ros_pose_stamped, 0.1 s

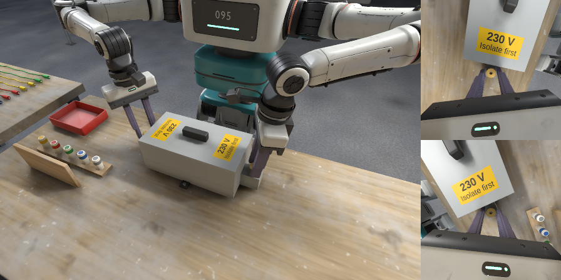R 429 -116 70, 0 11 -99, 86 -52 -6, 34. L 417 213 69, 0 -11 -99, -92 -40 4, 34. Base. Camera 807 294 521, -65 -34 -68, -45 89 -2
right_pose: {position: {x: 0.4294, y: -0.1162, z: 0.0700}, orientation: {x: -0.870, y: -0.490, z: -0.028, w: 0.050}}
right_gripper: {position: 0.0344}
left_pose: {position: {x: 0.4168, y: 0.2134, z: 0.0692}, orientation: {x: 0.836, y: -0.547, z: 0.032, w: 0.045}}
left_gripper: {position: 0.0342}
base: {forward: 0.0000, left: 0.0000, turn_left: 0.000}

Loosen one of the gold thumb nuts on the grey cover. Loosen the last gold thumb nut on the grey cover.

right_pose: {position: {x: 0.4293, y: -0.1172, z: 0.0780}, orientation: {x: -0.870, y: -0.490, z: -0.027, w: 0.050}}
right_gripper: {position: 0.0350}
left_pose: {position: {x: 0.4169, y: 0.2144, z: 0.0772}, orientation: {x: 0.835, y: -0.547, z: 0.032, w: 0.045}}
